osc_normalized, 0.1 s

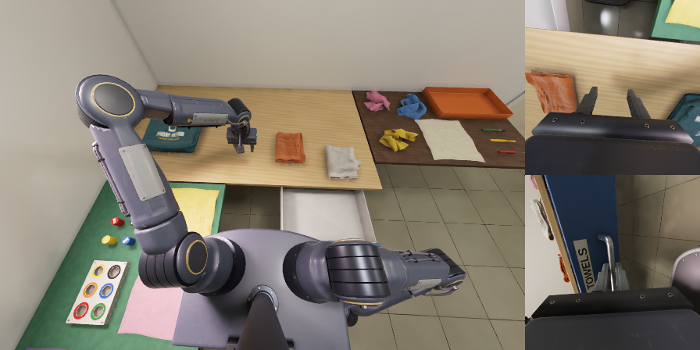R 141 -280 677, 87 0 -50, -50 -1 -87, 10. L 512 104 933, 14 0 -99, -1 100 0, 54. Base. Head 3 60. Camera 39 2 1545, 49 3 -87, 5 -100 0

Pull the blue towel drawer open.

[0.000, 0.000, 0.000, 0.000, 0.000, 0.000, 0.39, 0.000, 0.000, 0.000, 0.000, 0.000, 0.000, 0.01, 0.000, 0.000, 0.000, 0.000, 0.000]
